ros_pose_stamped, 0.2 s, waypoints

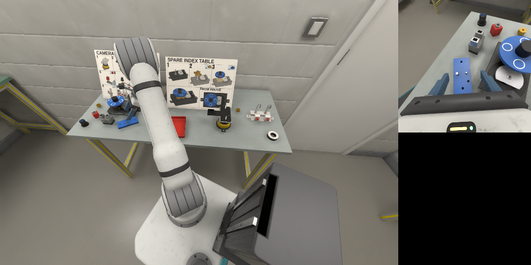R 600 -241 64, 39 55 -74, 81 -59 -1, 76. Base. Head -62 52. Camera -41 83 632, 29 -54 -79, -88 -47 0
pose: {position: {x: 0.6004, y: -0.2412, z: 0.0644}, orientation: {x: -0.831, y: -0.422, z: -0.320, w: 0.170}}
gripper: {position: 0.0756}
base: {forward: 0.0000, left: 0.0000, turn_left: 0.000}
head: {pan: -1.084, tilt: 0.906}

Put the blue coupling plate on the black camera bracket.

pose: {position: {x: 0.6012, y: -0.2318, z: 0.0501}, orientation: {x: -0.831, y: -0.422, z: -0.320, w: 0.170}}
base: {forward: 0.0001, left: 0.0000, turn_left: 0.000}
